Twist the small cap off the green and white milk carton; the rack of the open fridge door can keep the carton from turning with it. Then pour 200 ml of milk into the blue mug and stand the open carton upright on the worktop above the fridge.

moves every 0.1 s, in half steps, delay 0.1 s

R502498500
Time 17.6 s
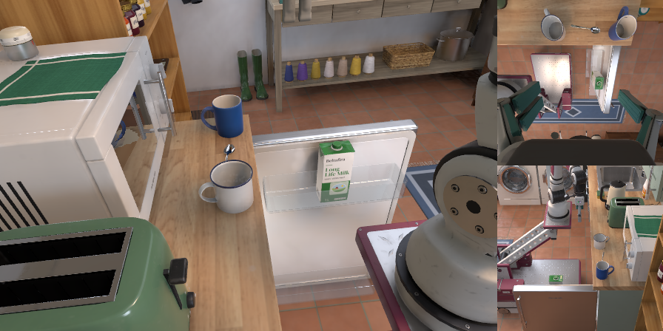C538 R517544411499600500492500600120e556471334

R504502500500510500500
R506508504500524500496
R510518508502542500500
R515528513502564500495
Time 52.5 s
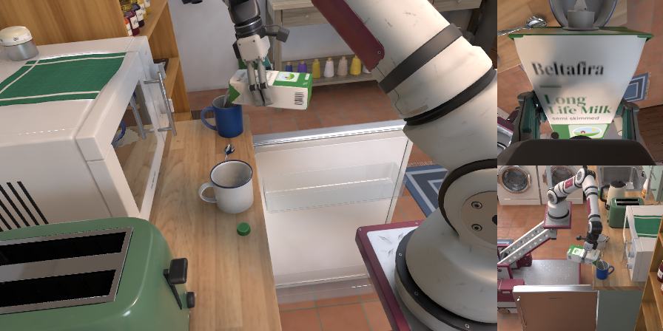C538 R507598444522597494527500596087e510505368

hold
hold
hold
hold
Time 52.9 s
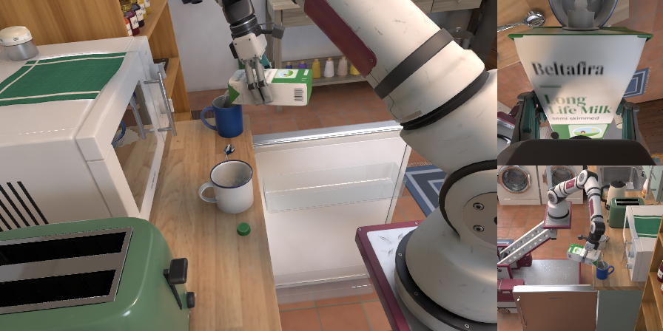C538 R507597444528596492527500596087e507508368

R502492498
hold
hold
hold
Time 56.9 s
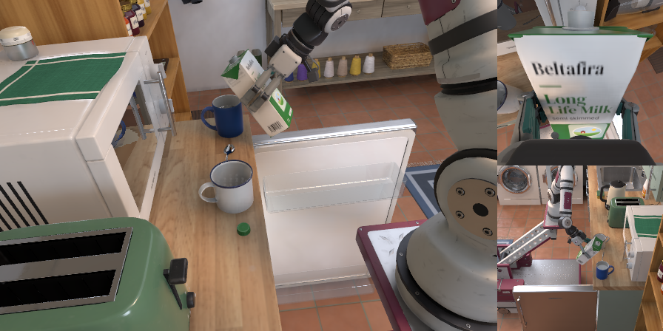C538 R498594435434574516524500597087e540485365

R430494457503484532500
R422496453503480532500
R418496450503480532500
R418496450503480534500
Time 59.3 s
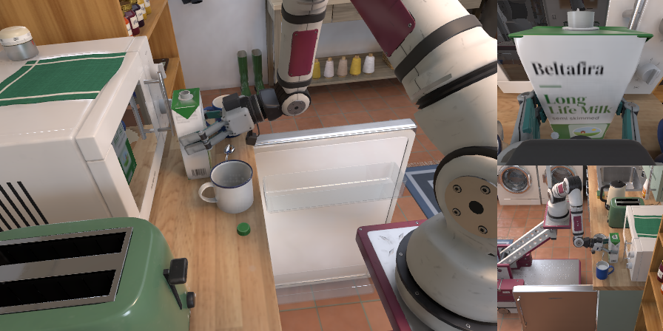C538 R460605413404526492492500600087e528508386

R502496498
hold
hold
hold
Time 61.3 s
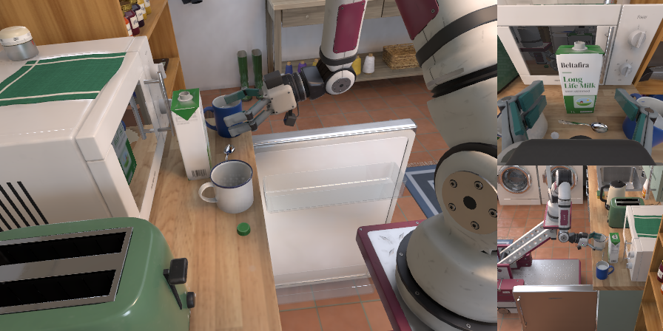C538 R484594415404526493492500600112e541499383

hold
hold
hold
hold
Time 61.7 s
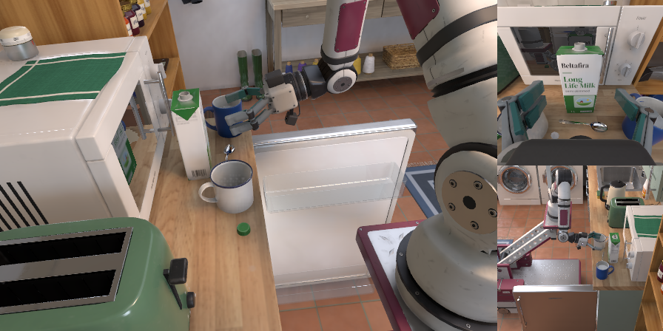C538 R484594415404526492492500600112e542499383

R500498500
hold
hold
hold
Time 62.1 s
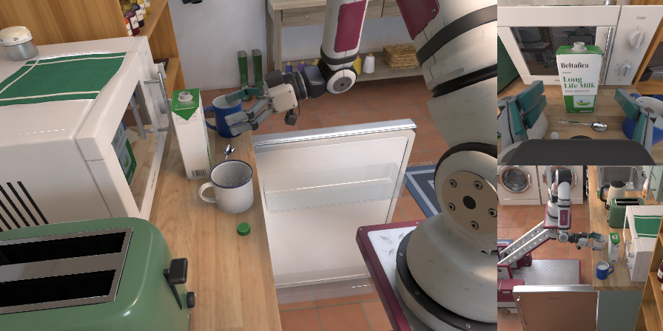C538 R484594415404526492492500600112e542499383

hold
hold
hold
hold
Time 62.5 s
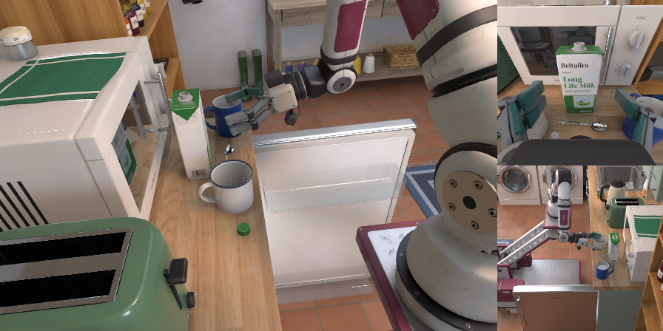C538 R484594415404526492492500600112e542499383

hold
hold
hold
hold
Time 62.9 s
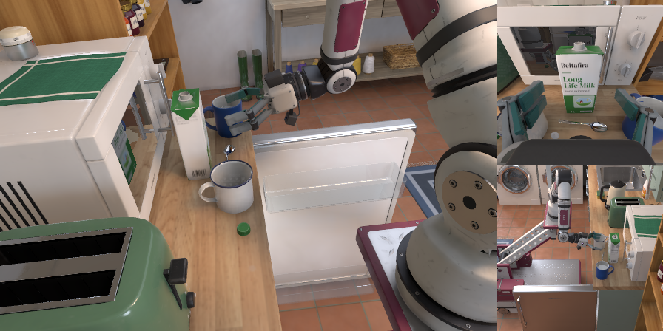C538 R484594415404526492492500600112e542499383

hold
hold
hold
hold
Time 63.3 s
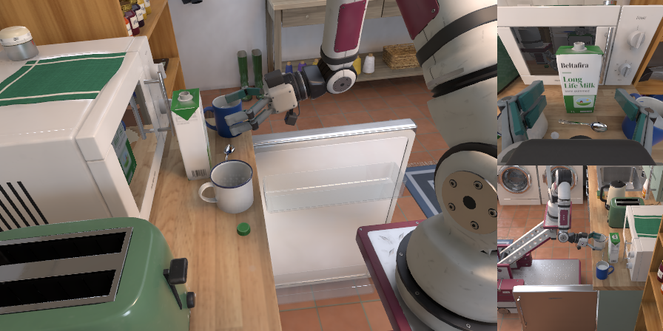C538 R484594415404526492492500600112e542499383

done
